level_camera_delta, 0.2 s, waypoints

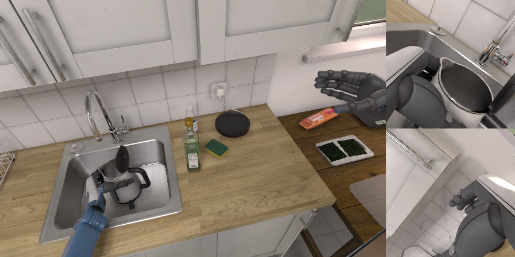R 376 400 534, -100 1 7, 7 -8 99, 124, tips 22 -7 177, 30 137 180, 6 140 178, -18 141 173, -40 141 149. L -399 832 566, 42 49 77, 88 0 -48, 120, tips 22 6 178, 30 -134 179, 6 -136 178, -17 -135 173, -39 -135 151. Camera 805, -5 70 71, 100 7 0

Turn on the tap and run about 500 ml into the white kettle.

R462512524499503500486t500510500i500498498m500490500r500490500l500497502 L500503500499500498485t503461502i498517501m500512500r500507501
